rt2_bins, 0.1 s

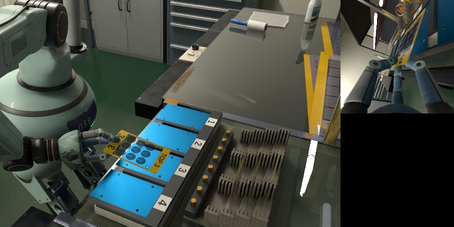R 218 -75 847, 80 60 -5, -9 3 -100, 0, tips 0 -6 146, 5 6 146, -6 5 145. Base. Camera 613 -677 1428, -29 77 -57, 93 36 1

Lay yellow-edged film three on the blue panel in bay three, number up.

0 128 128 126 128 127 127 236 128 128 128 128 128 128 128 128 128 128 128 128
